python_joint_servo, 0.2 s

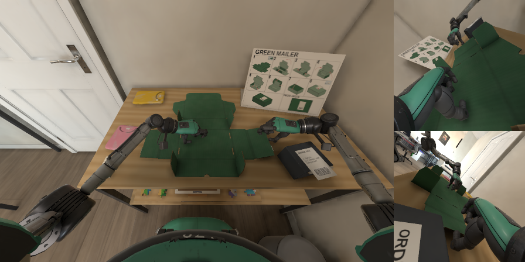R joints 25 42 -9 68 109 -86 -92, 480 -297 35, 11 48 -87, 16 86 49, 30, tips 16 16 107, 16 78 107, 6 44 74, -10 40 66, -22 39 60. L joints 29 24 -35 90 76 -59 -56, 480 4 10, 9 -31 -95, -21 92 -32, 30, tips 16 -15 107, 16 -78 108, 6 -44 74, -10 -40 66, -21 -39 60. Torso joints 269. Base. Head 1 45. Camera 120 -1 517, 63 1 -77, 1 -100 0
right.servo_j([0.434, 0.736, -0.151, 1.191, 1.900, -1.502, -1.605])
right.gripper.move(0.030)
right.move_thumb(0.016, 0.016, 0.107)
right.move_index(0.016, 0.078, 0.107)
right.move_middle(0.006, 0.044, 0.074)
right.move_ring(-0.010, 0.040, 0.066)
right.move_little(-0.022, 0.039, 0.060)
left.servo_j([0.507, 0.420, -0.608, 1.573, 1.319, -1.022, -0.977])
left.gripper.move(0.030)
left.move_thumb(0.016, -0.015, 0.107)
left.move_index(0.016, -0.078, 0.108)
left.move_middle(0.006, -0.044, 0.074)
left.move_ring(-0.010, -0.040, 0.066)
left.move_little(-0.021, -0.039, 0.060)
torso.move(0.269)
base.move(0.000, 0.000, 0.000)
head.move(0.012, 0.789)

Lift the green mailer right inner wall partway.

right.servo_j([0.417, 0.732, -0.135, 1.264, 1.918, -1.486, -1.544])
right.gripper.move(0.027)
right.move_thumb(0.018, 0.018, 0.106)
right.move_index(0.015, 0.078, 0.107)
right.move_little(-0.021, 0.039, 0.059)
left.servo_j([0.493, 0.409, -0.602, 1.536, 1.350, -1.011, -1.028])
left.gripper.move(0.033)
left.move_thumb(0.017, -0.012, 0.106)
left.move_middle(0.006, -0.043, 0.074)
left.move_ring(-0.010, -0.041, 0.066)
head.move(0.009, 0.788)
